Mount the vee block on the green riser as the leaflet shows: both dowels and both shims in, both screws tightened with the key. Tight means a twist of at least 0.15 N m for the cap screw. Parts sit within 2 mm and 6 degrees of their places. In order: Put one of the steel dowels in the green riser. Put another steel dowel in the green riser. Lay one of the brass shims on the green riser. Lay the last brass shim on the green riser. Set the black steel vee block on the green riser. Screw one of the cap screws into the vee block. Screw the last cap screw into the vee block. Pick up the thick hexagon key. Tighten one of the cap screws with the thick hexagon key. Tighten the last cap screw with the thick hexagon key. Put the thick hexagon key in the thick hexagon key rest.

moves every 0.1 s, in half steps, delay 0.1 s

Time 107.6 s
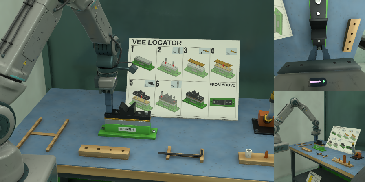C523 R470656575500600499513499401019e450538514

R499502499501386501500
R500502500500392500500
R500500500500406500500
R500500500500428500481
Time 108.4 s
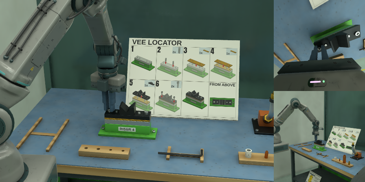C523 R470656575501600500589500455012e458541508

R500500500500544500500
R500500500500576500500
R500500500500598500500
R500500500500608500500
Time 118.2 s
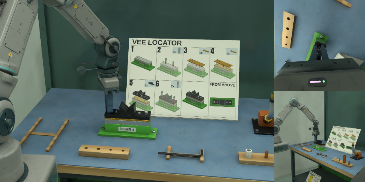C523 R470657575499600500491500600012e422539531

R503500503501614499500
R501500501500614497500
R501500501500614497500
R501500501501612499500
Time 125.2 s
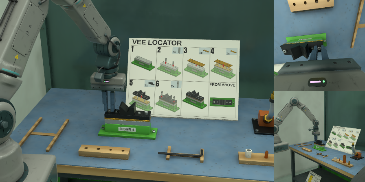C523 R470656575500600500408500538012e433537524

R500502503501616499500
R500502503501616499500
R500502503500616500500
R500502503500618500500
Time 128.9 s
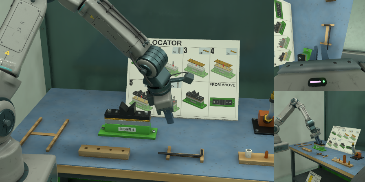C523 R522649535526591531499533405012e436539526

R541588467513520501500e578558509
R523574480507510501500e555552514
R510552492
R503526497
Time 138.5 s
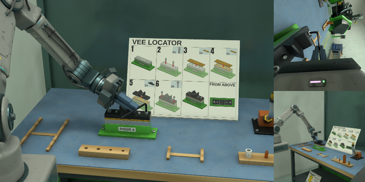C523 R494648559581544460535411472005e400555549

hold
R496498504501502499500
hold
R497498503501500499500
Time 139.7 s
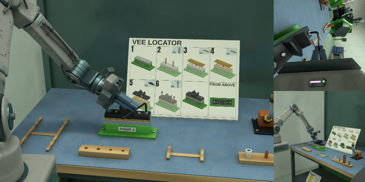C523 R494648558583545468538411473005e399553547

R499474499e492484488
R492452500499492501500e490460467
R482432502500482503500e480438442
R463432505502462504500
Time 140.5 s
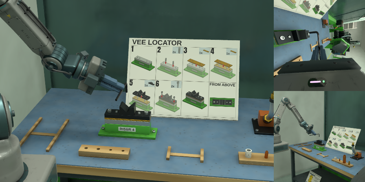C523 R481632560588548507548413491005e388534526

R454552507500462497500
R468556506501474499500
R483546504501486501500
R494528500
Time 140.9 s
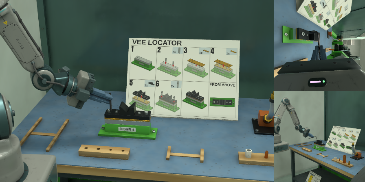C523 R472642561584547528548412503005e385536527

hold
hold
hold
R500500500
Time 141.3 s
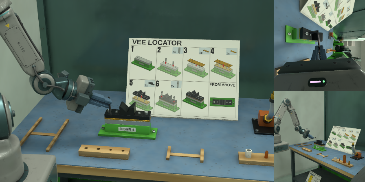C523 R472644561583547529548412503005e386538530

hold
hold
R499498501
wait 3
R501502499497504500500e486506504
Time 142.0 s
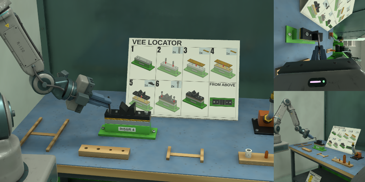C523 R472644562583547529548412503005e386538530

R499506499495508503500e476510506
R496510499495508503500
R497510497
R500510500
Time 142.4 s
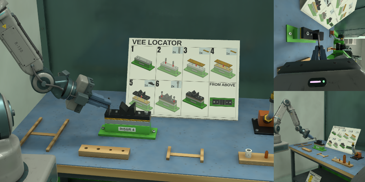C523 R471645561584549524549413504005e382540531

R500510500
R500506500
R500502497
R501502496
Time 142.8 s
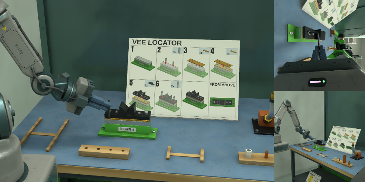C523 R471647561584549523549413504005e382542533

R503502497
R504502501
R503502503
R499502504
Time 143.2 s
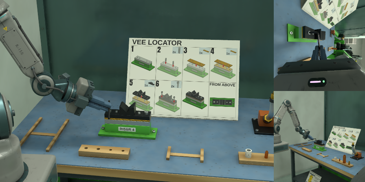C523 R471648561584549524550413504005e383541533

R496502502
R496500499
R498500496
R501500496
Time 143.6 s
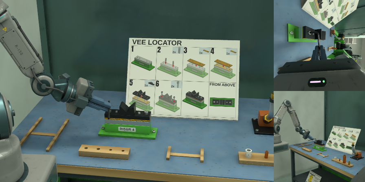C523 R471648561584549523549413504005e382542533

R501502499
R500504500
hold
hold
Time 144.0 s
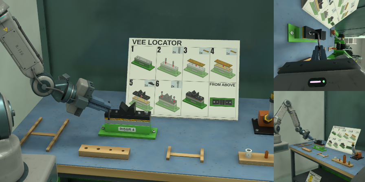C523 R471648561584549524550413504005e382542534

hold
R494498500500514500500
R489498501500530500500
R483498501499534499500
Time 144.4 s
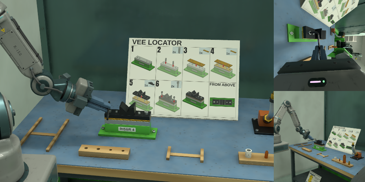C523 R470648561586549514550413499005e377545534

R483500504501532499500
R483500504503532500500
R485500505501534501500
R485500505501534501500
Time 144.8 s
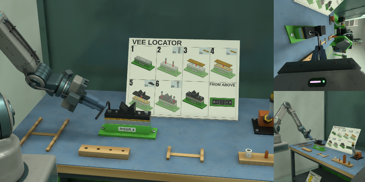C523 R466648562587549491547413487005e377547536

R485500505501532501500
R486500506501534499500
R485500508501534499500
R486500509500534500500
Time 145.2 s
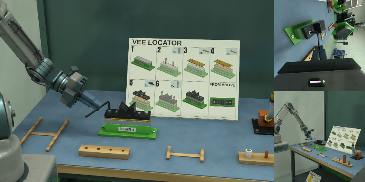C523 R463648563582548469542413475005e383549540

R486500509500534500500
R486500512501534499500
R486502512503532500500
R490502508501520501500
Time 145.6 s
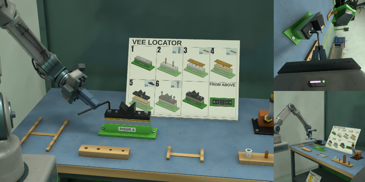C523 R461648565573548451535413466005e387553545

hold
R497500503
hold
R497500503500498500500
R503500497503488500500
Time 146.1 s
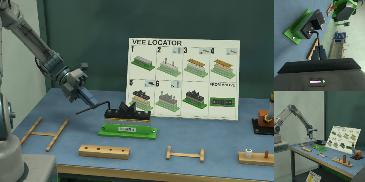C523 R460648565570549447534413464005e389554546

R505500494506478503500
R507500495503482503500e486482482
Re491494492
hold
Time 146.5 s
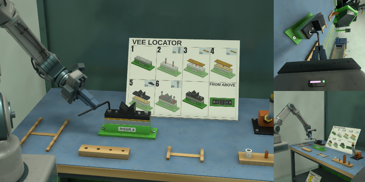C523 R461649564574550456538414467005e386552543

hold
hold
hold
R500494500
R500490500
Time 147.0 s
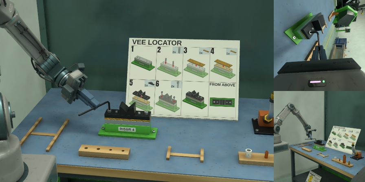C523 R461648564574550456538414467005e386551543

R500484500
R504480498503500500500
R519476490516502501500
R539476481531504501500
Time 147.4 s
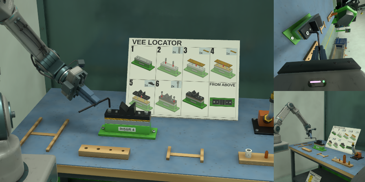C523 R462645564574551457538415465005e387549541

R565482467548508503500
R584488460561514504500
R594494455568518508500e544450448
R592500454570520512500
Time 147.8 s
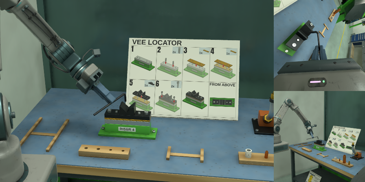C523 R477641557570567474536436432005e393538532

R592506454569522513500
R591512456565524518500
R573514464551520519500
R554512473536516514500
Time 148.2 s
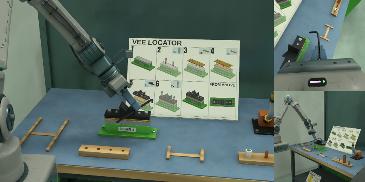C523 R499643547557582502525485404005e413529520

R544512478529514513500
R543512479528512514500
R543514479526512513500
R536516481523512513500
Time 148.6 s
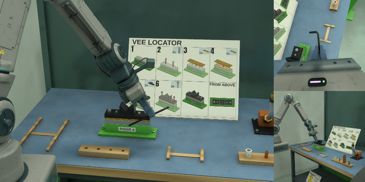C523 R509646542549586514515508401005e430527510

R533518484521510513500
R536516481521510513500
R534518480521512513500
R537526480521512516500
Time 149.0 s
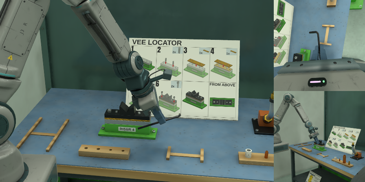C523 R515649539543587523507522403005e442528500

R541536478522512517500
R544542475522512517500
R541550478521512516500
R540564479519510515500
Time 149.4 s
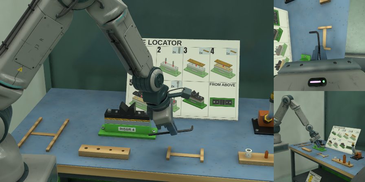C523 R525659534534588534493538408005e465537479

R533568481513508512500
R521554486
R507534495501502501500
R500516500
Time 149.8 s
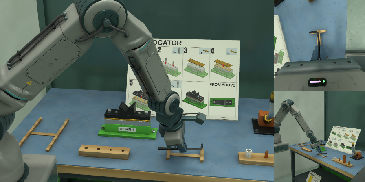C523 R530670531530587538487543411005e476547472

R501504499
hold
hold
R500502500501498501500
R500504500505496507500
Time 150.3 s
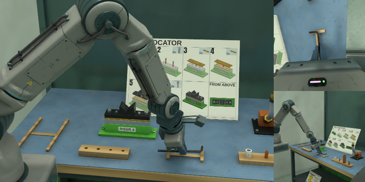C523 R531671531530587538487544411005e477548473

R500504500508496510500e523534432
R501502501509494511500
R503502500507496507500
R501504499504498504500
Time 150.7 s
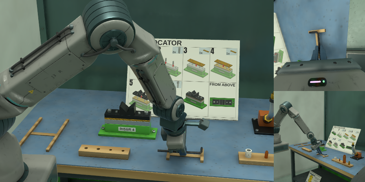C523 R531672532524587543487547412005e481554461

R499508501
R500508500
R500508500
R500508500
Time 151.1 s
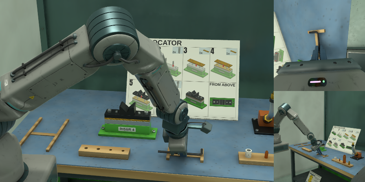C523 R531673531522587545487548413005e483558457

R500506500
R500504500
R500500500
hold
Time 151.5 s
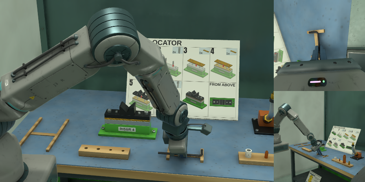C523 R531674531522587545487548413005e483558458

hold
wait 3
R500500500500500500510
R500500500500500500507
hold
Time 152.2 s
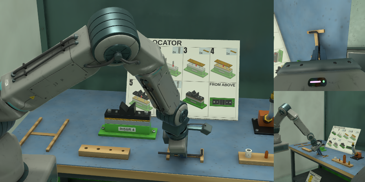C523 R531674531522587545487548413010e483558458

hold
hold
hold
R498482490
R496464483
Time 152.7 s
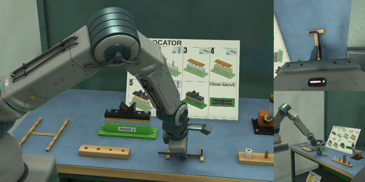C523 R531674531522587545487548413012e483558458

R496442483
R494426489500500500540
R487410491500500500540
R481406488500500500527
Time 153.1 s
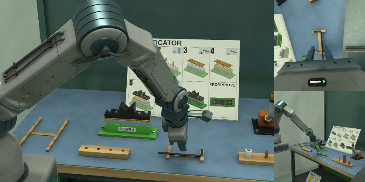C523 R530660528522587545487548413048e477552451

R474416487
R471434487e457474461
R472462489
R480484490
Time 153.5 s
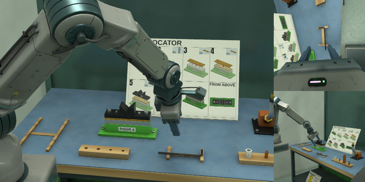C523 R524643525523587544487548413060e466543443

R489496498
R497500500
hold
hold
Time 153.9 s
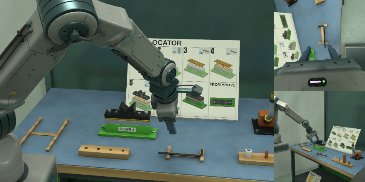C523 R522642524522587545487548413060e463542441

hold
hold
hold
hold
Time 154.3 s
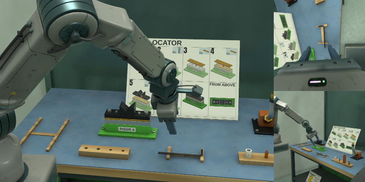C523 R522642524522587545487548413060e464542441

hold
hold
hold
hold
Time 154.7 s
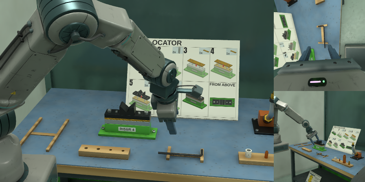C523 R522642524522587545487548413060e464542441

done
